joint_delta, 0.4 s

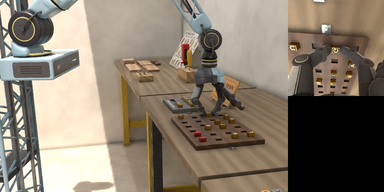R joints 3 48 4 99 -5 34 -13, 746 -4 24, -1 0 -100, 96 28 -1, 19, tips 0 -23 176, 30 124 157, 0 20 178, -30 125 157. Torso joints 555. Camera 630 -1322 402, -10 97 -23, 99 10 -3

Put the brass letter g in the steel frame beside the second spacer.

R500500500500500499500482t500507498i500494505m500489496r500495504
